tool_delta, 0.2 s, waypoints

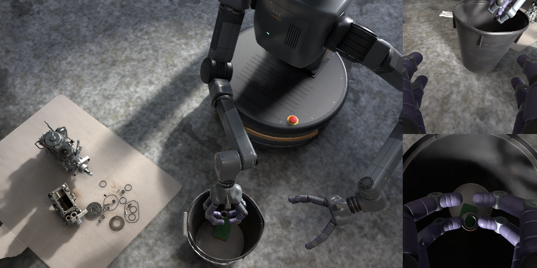R 134 1567 466, 3 87 -49, -100 0 -5, 13, tips 22 -19 153, 22 14 152, -22 22 156, -22 -22 156. L 418 1557 459, -87 45 -21, -27 -7 96, 151, tips 22 88 176, 22 -88 176, -22 -88 176, -22 88 176. Camera 1823, 3 88 47, 100 -3 0

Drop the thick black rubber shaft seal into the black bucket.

R500500500500500500523t500489503i500516504m500508500r500492500 L500500500
